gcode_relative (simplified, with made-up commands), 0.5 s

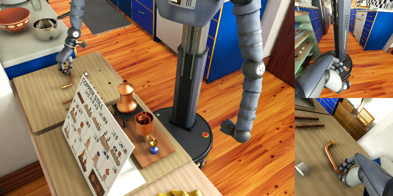R 337 -580 829, 0 0 -100, 98 -22 0, 6, tips 15 35 124, 24 56 125, 6 57 125, -10 40 61, -21 39 55. L 113 366 654, -58 21 -79, 33 94 1, 37, tips 15 -21 124, 21 -72 126, 4 -73 125, -13 -73 121, -28 -75 109. Base. Camera 1127 414 1758, -62 -36 -70, -50 87 0

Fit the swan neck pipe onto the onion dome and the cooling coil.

T1 G91 G1 X-0.3 Y0.5 Z8.5 A0.0 B0.0 C0.0 S0.0
T1 M100 (ring) 0.1 0.8 -3.1
T1 M100 (little) -0.9 0.9 -2.5
T2 G91 G1 X0.0 Y0.0 Z0.0 A0.0 B0.0 C0.0 S37.4
